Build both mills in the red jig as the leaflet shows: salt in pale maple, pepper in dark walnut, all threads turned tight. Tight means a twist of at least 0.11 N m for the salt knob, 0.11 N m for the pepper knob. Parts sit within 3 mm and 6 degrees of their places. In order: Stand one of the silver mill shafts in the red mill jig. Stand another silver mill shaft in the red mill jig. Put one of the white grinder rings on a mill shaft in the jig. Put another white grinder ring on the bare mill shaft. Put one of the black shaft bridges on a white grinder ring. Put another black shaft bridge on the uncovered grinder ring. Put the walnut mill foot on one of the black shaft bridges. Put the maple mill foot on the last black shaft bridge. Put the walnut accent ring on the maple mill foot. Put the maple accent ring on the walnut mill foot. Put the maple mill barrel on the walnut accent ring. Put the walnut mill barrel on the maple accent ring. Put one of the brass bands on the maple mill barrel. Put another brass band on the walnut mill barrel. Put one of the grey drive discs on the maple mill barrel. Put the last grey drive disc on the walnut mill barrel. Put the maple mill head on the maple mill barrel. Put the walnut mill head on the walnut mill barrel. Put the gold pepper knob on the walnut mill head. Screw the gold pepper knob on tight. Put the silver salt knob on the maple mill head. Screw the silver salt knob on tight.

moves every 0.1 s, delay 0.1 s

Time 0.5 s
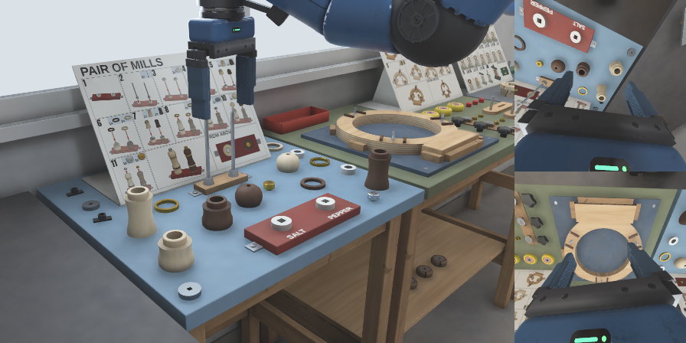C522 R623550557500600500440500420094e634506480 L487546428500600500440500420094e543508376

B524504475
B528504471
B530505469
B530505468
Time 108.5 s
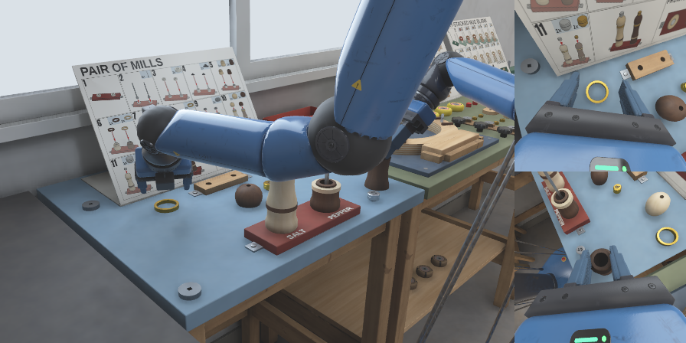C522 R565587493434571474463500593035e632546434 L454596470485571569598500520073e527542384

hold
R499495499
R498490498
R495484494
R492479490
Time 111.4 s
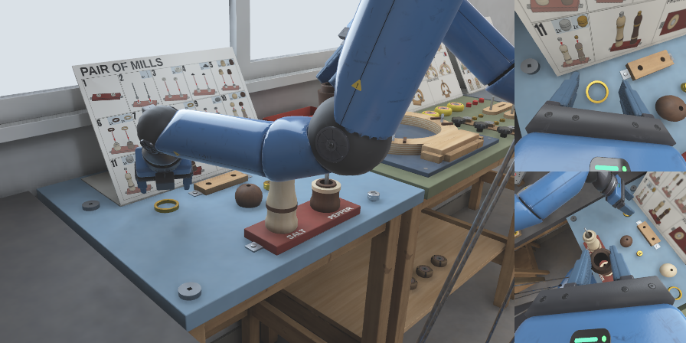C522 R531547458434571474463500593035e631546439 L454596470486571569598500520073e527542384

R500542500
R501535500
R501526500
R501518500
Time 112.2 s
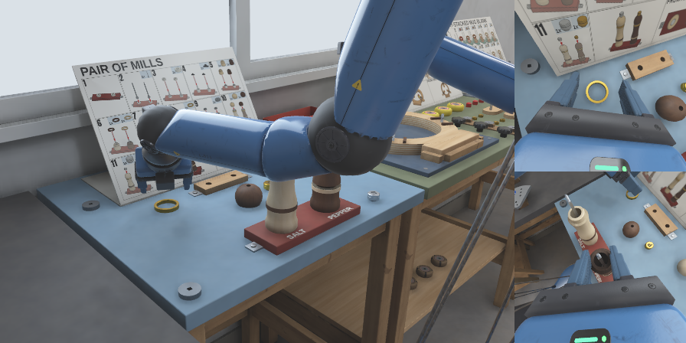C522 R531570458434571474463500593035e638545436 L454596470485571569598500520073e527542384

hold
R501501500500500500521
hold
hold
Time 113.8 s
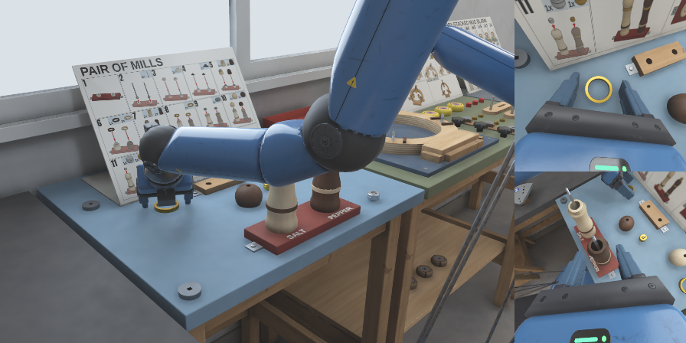C522 R539565465434571474463500593056e638545433 L454604470486571569598500520073e525541385

R494510530
R493514536 L500500500500500500460
R493515541 L501500500500500500460
R493515543 L501500500500500500490
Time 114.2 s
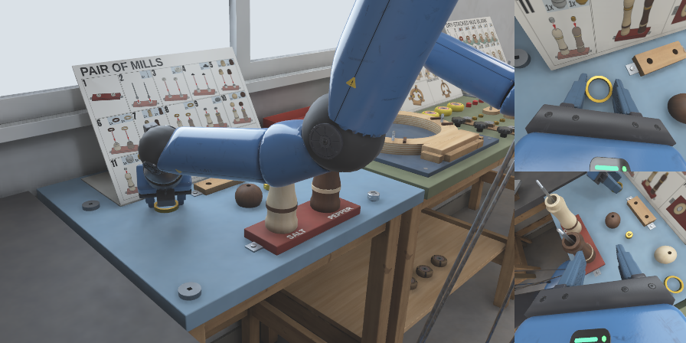C522 R537571481434571473463500593056e630546440 L454604470486571569598500520047e526541385

R493516544 L501500500500500500490
R493516541 L500500500500500500490
R493515536
R495512528
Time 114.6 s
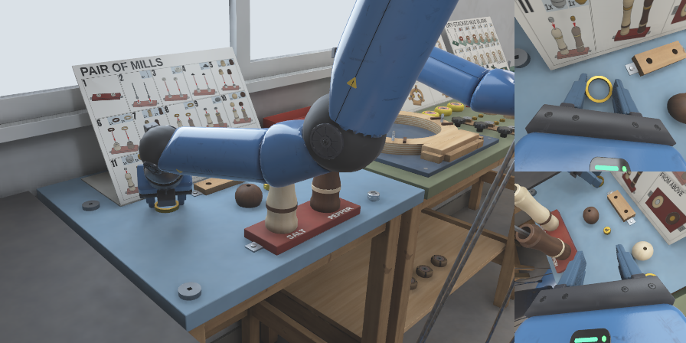C522 R534578499434570473462500593056e621545452 L454604470486571569598500520047e526541385

R497508520
R498504510
hold
hold
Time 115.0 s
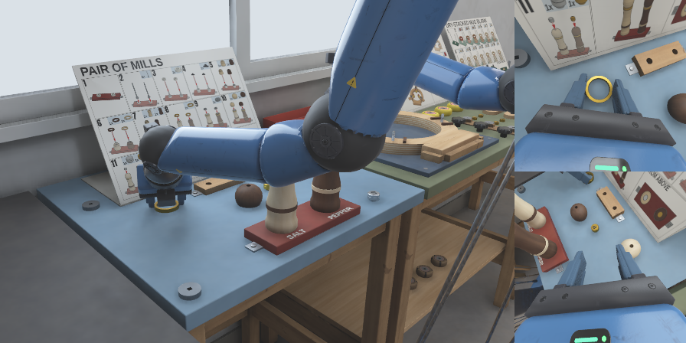C522 R533580504434571474463500593056e618544455 L454604470486571569598500520047e526541385

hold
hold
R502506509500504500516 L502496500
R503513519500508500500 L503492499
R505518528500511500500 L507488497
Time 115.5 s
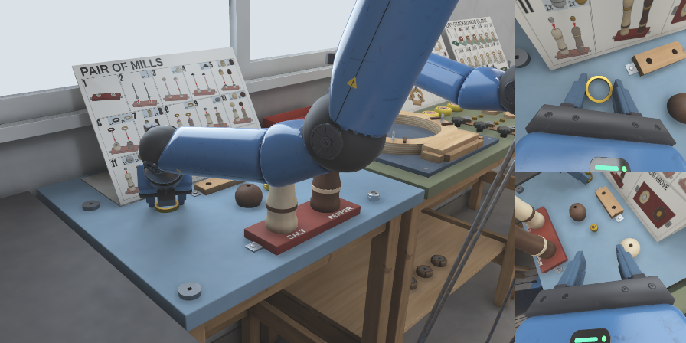C522 R533582507433571476467500594056e619544456 L455603470486571569598500520047e527542384

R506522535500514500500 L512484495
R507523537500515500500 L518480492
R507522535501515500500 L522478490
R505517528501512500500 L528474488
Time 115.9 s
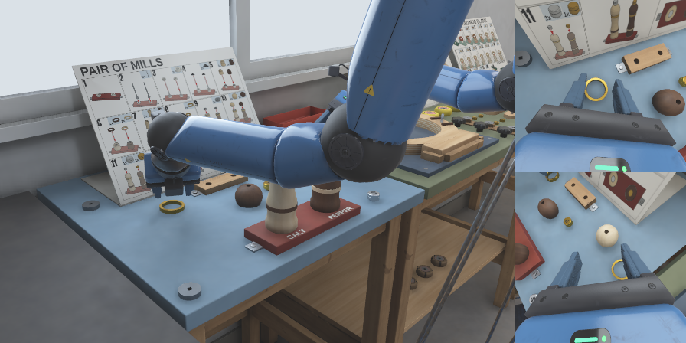C522 R536592522430571490486501599072e618543460 L461596467485571569598500520048e535544379

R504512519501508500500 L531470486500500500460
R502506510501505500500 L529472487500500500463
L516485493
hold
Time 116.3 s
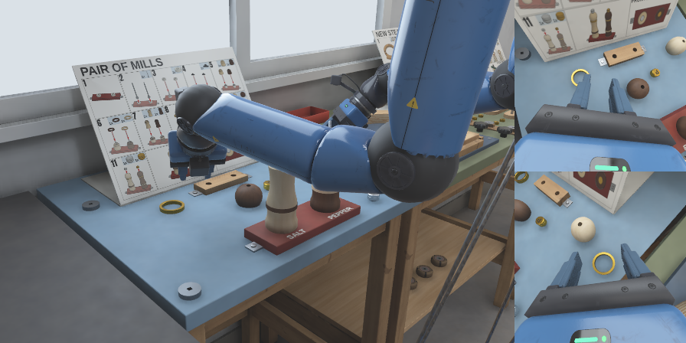C522 R537596529429570498497500600072e618543461 L473584461485571569598501521021e545546372

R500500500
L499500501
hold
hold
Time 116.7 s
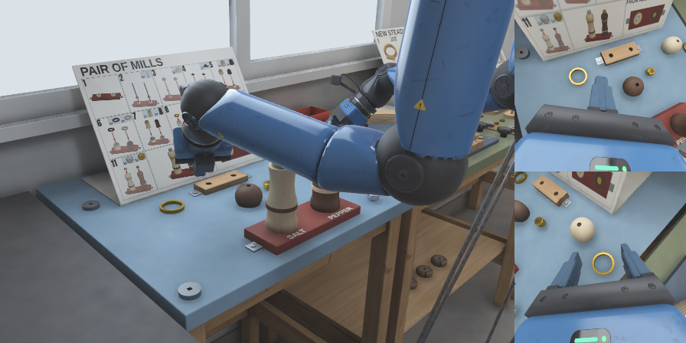C522 R537596529429571498497500600072e618543461 L473584462485571569598501520000e545546372

L495504502500500500540
L488509505500500500540
L481514508500500500540
L477516511500500500540
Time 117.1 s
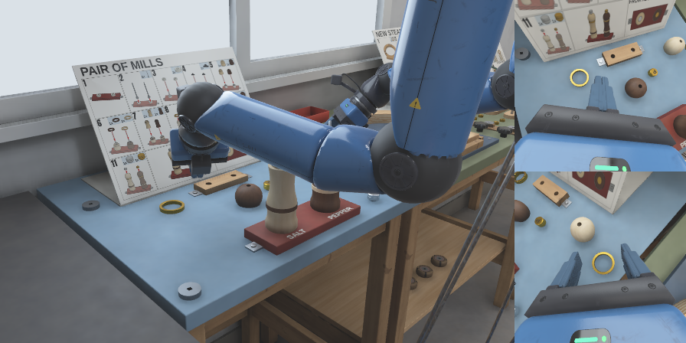C522 R537596529429570498497500600072e618543461 L469587463485571569598501520014e540545375

L476517511500500500540
L478516510500500500537
L483512507
L488508504
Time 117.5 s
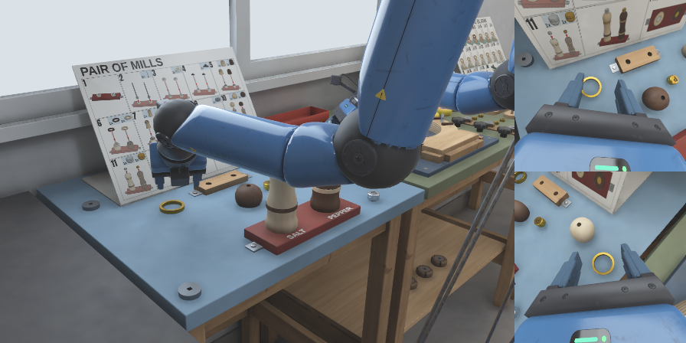C522 R537596529429571498497500600072e618543461 L459594468486571569598500520072e531543381

L494504502
hold
hold
hold
L501510500
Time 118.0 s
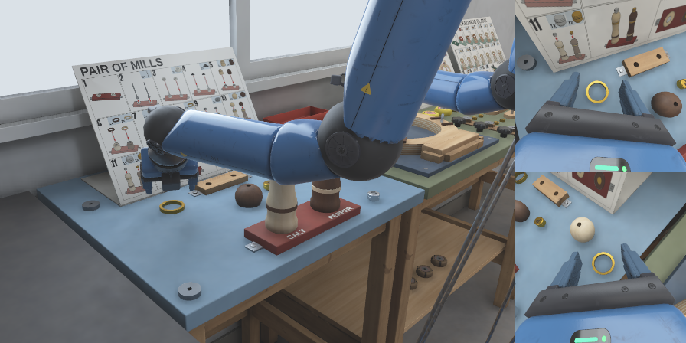C522 R537596529429570498497500600072e618543461 L457596469485571569598500520073e530543382

L501519500
L500519500
L500514500500500500460
L500508500501500500460
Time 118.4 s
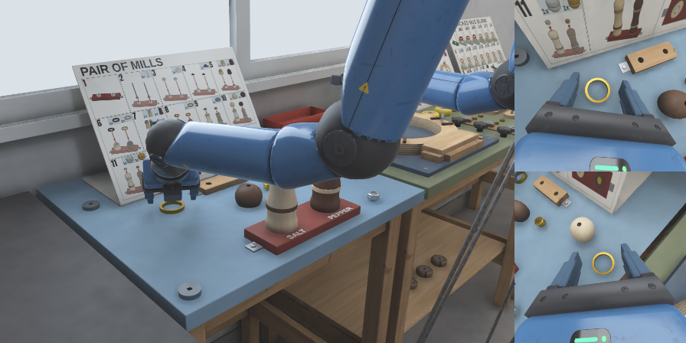C522 R537596529429571498497500600072e618543461 L457603469485571569598500520073e529542383

L500503499500500500460
L500500499
L500499500500500500460
L500500500500500500460
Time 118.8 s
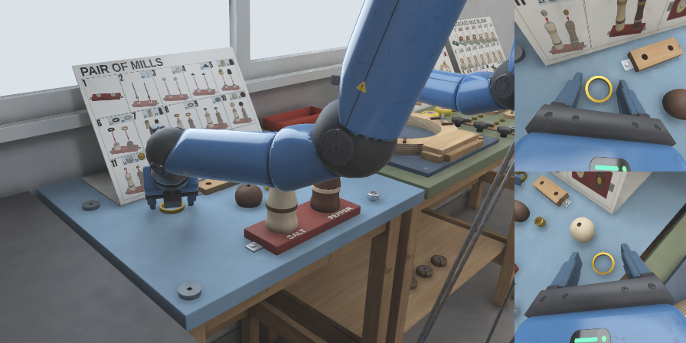C522 R537596529429570498497500600072e618543461 L457604469486571569598500520049e528542383

L500500500500500500490
L500500500500500500490
L500500500500500500490
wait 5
L501496499
L503492498
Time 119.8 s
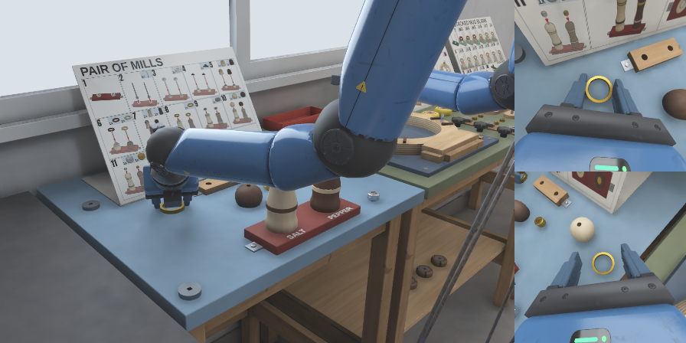C522 R537596529429570498497500600072e618543461 L457603469486571569598500520047e529542383

L507487497
L511484495
L516481492
L520477489
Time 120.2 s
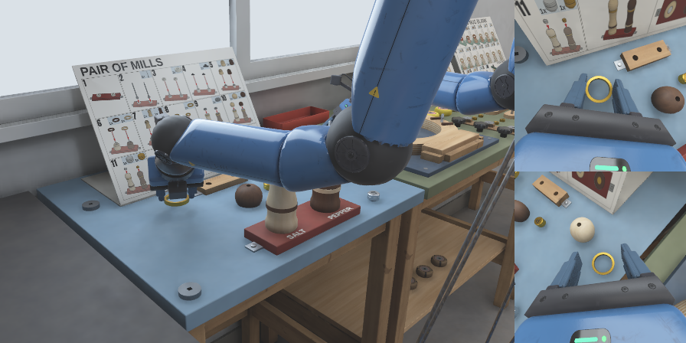C522 R537596529429570498497500600072e618543461 L462597466485571569598500520047e534544379

L525473487
L528469486
L530467485
L530466484
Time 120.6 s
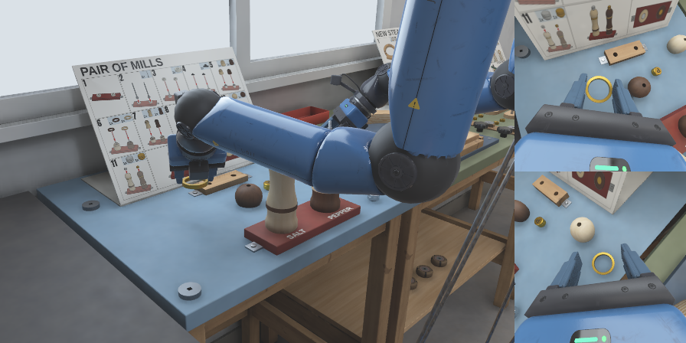C522 R537596529429570498497500600072e618543461 L474584460485571569598501521047e546546371

L529465485
L529465485
L529466485
L529466484
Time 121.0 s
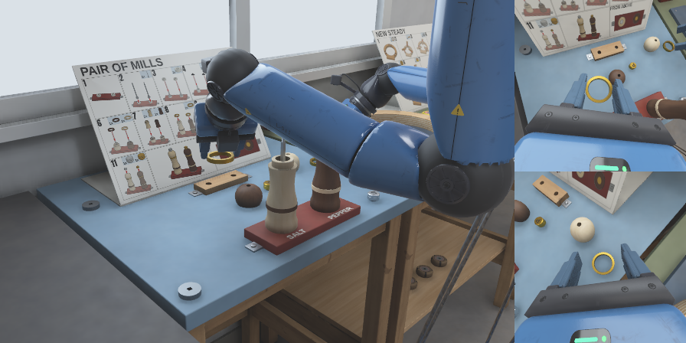C522 R537596529429570498497500600072e618543461 L486568453485571569598501521047e556546363

L530468484
L530471484
L529478486
L528485489
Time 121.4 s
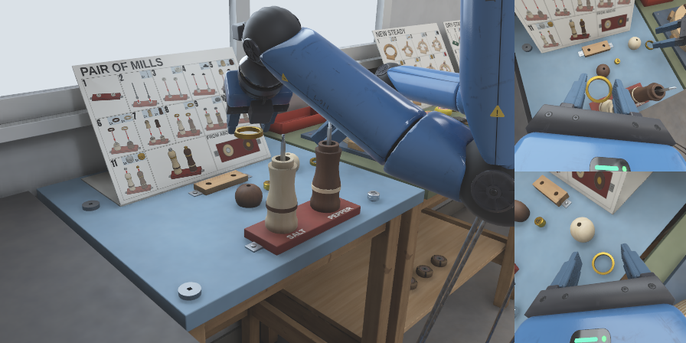C522 R537596529429570498497500600072e618543461 L499556445485571569598501521047e563544356

L525492491
L522497492
L518500495
L512501497
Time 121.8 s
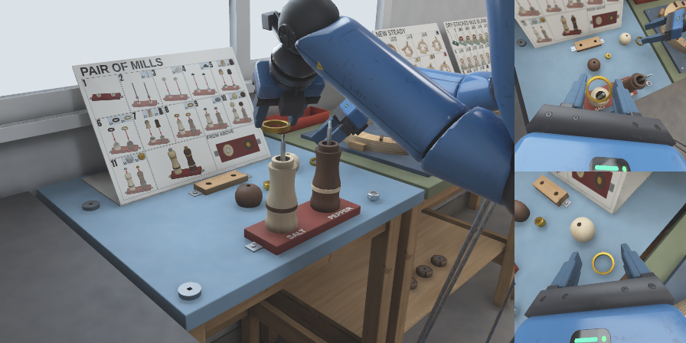C522 R537596529429570498497500600072e618543461 L509554442485571569598500520047e569541347

L506502498
hold
hold
hold
L501509500
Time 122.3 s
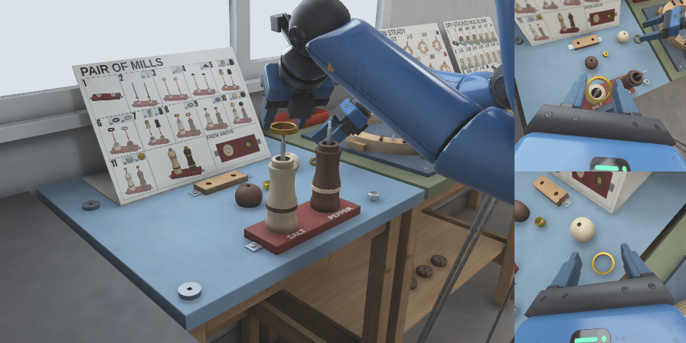C522 R537596529429570498497500600072e618543461 L510555441486571569598500520047e570541346

L501518501
L500522500
L500521500
L500517500
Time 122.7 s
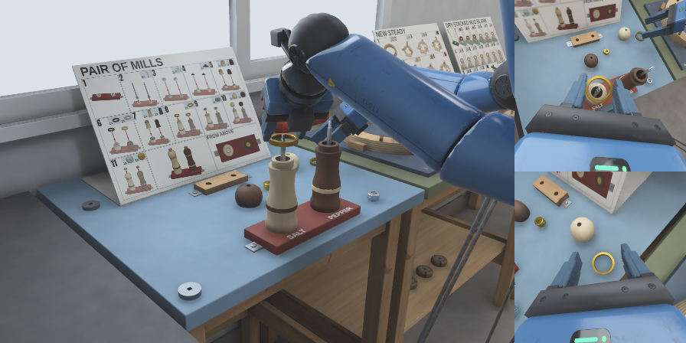C522 R537596529429570498497500600072e618543461 L510562442486571569598500520047e572540344

L500512499
L500509499
L500508500
L501508500
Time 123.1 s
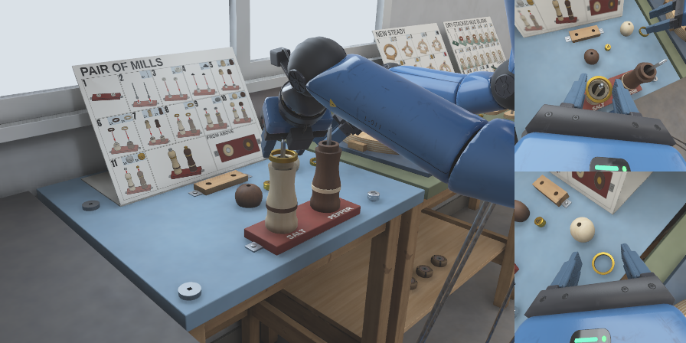C522 R537596529429570498497500600072e618543461 L510568442486571569598500520047e573539343

L501507500
L500504500
hold
hold
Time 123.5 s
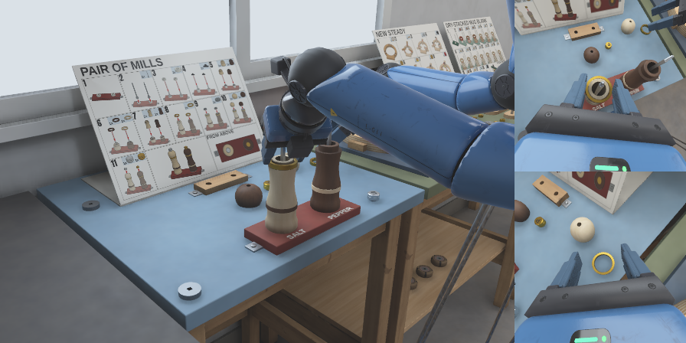C522 R537596529429570498497500600072e618543461 L511570442485570569598500520047e573539343

L500501500500500500523
hold
hold
hold
L500500500
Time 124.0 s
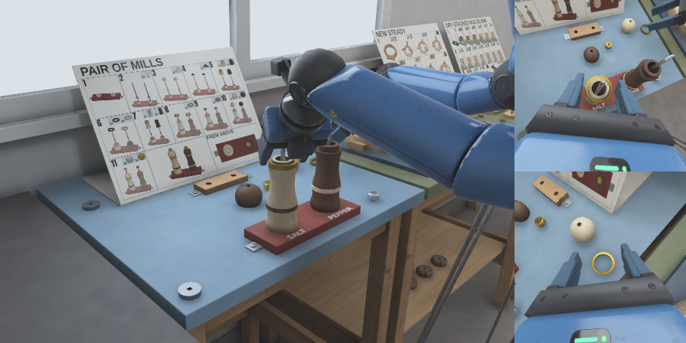C522 R537596529429570498497500600072e618543461 L511570442485571569598500520071e573539343

hold
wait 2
R500509500 L502495493
R500518500 L503490486
R501518500 L504486481
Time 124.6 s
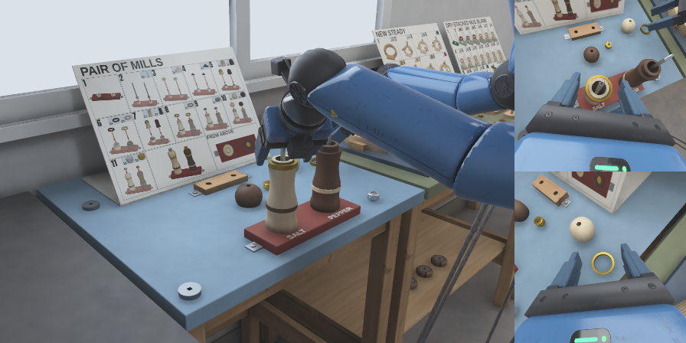C522 R537599529429571498497500600072e617543462 L511569440486570569598500520070e576538342

R501513500500500500460 L503484481
R500508500500500500460 L498481488
R500503500500500500460 L491478497
L483476507
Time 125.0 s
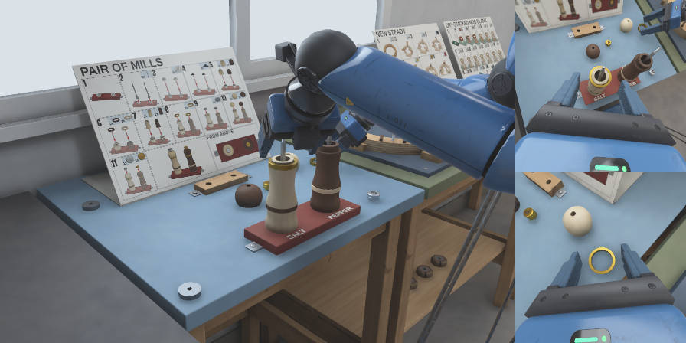C522 R537604529429570498497500600072e617542463 L511561433485570570598500520070e579537344

L477476513
R500501500500500500460 L474482515500499500500
R500501500500500500490 L473489514500498500500
R500500500500500500490 L474501513500496500500
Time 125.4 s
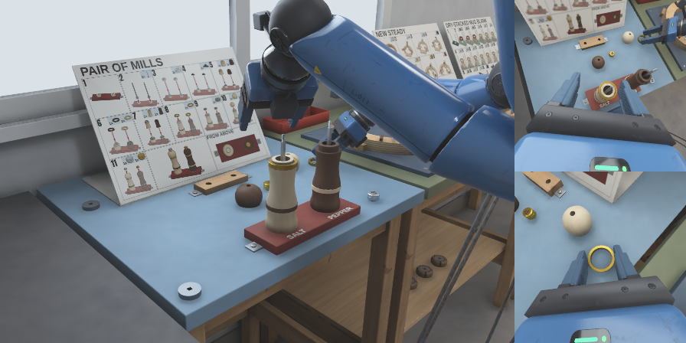C522 R537604529429570498497500600047e617542462 L501552439485570569598500521070e567543355

R500500500500500499490 L475512512501495500500
L474522512501494500500
R500500500500500500500 L472530512501493500500
L472534514500492500500
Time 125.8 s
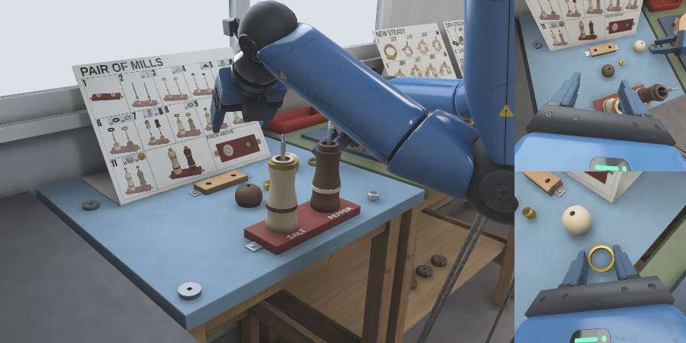C522 R537604529429571498497500600047e617542462 L489559444480570569596500529070e561545359

L472535516499491500500
L473533516499491501500
L476529514500492501500
L482522511500494500500
